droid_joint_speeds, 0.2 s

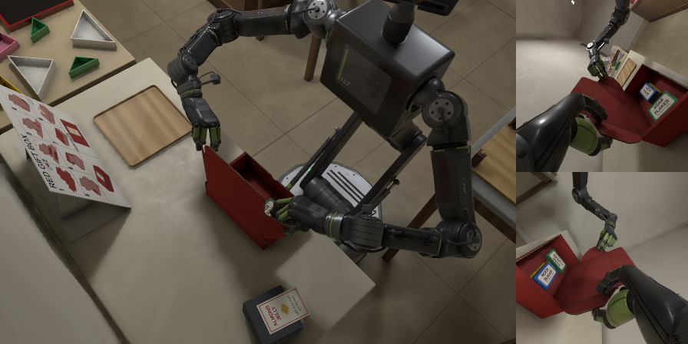R joints 54 53 -44 98 113 -55 -74, 524 -150 192, 44 39 -81, -9 92 39, 28, tips 13 24 124, 24 67 126, 6 68 125, -10 40 66, -22 39 60. L joints 42 49 -29 107 97 -57 -61, 506 146 195, 48 -35 -80, 0 92 -39, 29, tips 14 -24 125, 23 -68 125, 7 -68 126, -10 -40 66, -21 -39 60. Torso joints 414. Base. Camera 881 418 1171, -37 -37 -85, -76 65 5

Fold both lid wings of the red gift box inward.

[-0.03, 0.15, -0.12, 0.33, -0.33, 0.46, 0.94, 0.87, 0.000, 0.000, 0.000, 0.000, 0.000, 0.000, 0.000, 0.000, 0.000, 0.000, 0.000, 0.000, 0.000, 0.000, 0.000, -0.09, 0.10, -0.06, 0.33, -0.48, 0.33, 1.03, 0.87, 0.004, -0.005, -0.003, 0.000, 0.000, 0.000, 0.000, 0.000, 0.000, 0.000, 0.000, 0.000, 0.000, 0.000, 0.000, 0.000, 0.000, 0.000, 0.00]
